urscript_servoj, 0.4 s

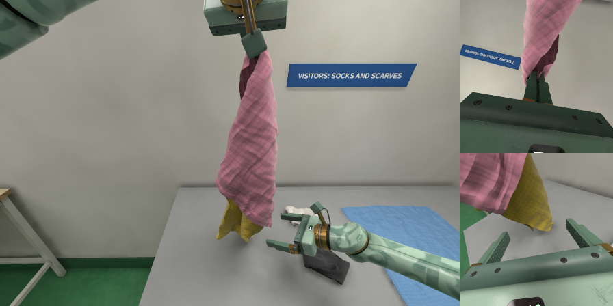R joints 54 52 -78 91 -50 18 -80, 540 -156 302, 50 76 -41, 84 -55 0, 110. L joints 130 8 -82 78 103 -94 92, 549 -46 811, 80 -23 -55, 23 97 -8, 2. Torso joints 390. Base. Head 0 30. Camera 139 0 816, 87 0 -50, 0 -100 0
servoj([0.9454, 0.9012, -1.3658, 1.5807, -0.8715, 0.3111, -1.4041]) # right
rq_move(0) # right
servoj([2.2714, 0.1481, -1.4228, 1.3651, 1.7906, -1.6401, 1.6068]) # left
rq_move(250) # left
set_torso([0.390])
set_base([0.000, 0.000, 0.0000])
set_head([-0.0007, 0.5221])

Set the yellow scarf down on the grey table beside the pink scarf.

servoj([0.9329, 0.7208, -1.3562, 1.3929, -0.8878, 0.3171, -1.4387]) # right
servoj([2.2716, 0.1491, -1.4226, 1.3667, 1.7900, -1.6397, 1.6080]) # left
rq_move(255) # left
